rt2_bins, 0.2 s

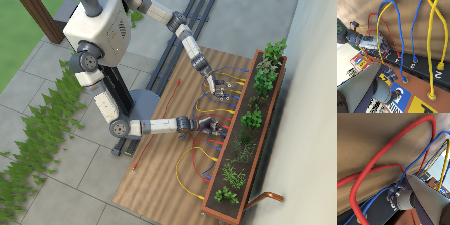R 706 -206 42, 97 -16 -18, 4 84 -55, 0, tips 16 44 123, 26 57 126, 6 50 123, -10 41 61, -22 40 56. L 703 -18 172, 99 4 -16, 5 83 55, 27, tips 15 -26 124, 24 -68 125, 6 -68 125, -10 -40 66, -21 -39 59. Base. Camera 746 -736 1422, -23 37 -90, 94 32 -10

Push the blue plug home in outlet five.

0 128 128 126 128 128 128 255 128 128 128 128 128 128 128 128 128 128 128 128 128 128 128 128 128 128 128 128 128 184 128 128 128 128 128 128 128 128 128 128 128 128 128 128 128 128 128 128
